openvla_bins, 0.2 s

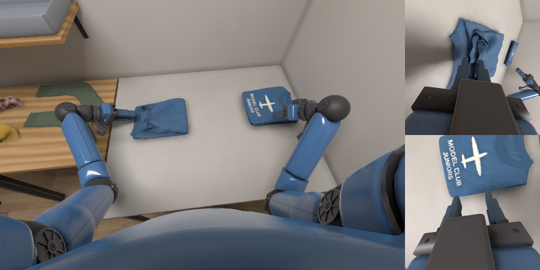R 316 -80 719, -21 -3 98, 98 -2 21, 50. L -315 -85 793, 72 -3 70, 61 -45 -65, 19. Base. Camera 1483, 0 -49 -87

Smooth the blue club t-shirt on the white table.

128 128 128 128 128 128 135 125 121 116 126 115 135 52 128 128 128
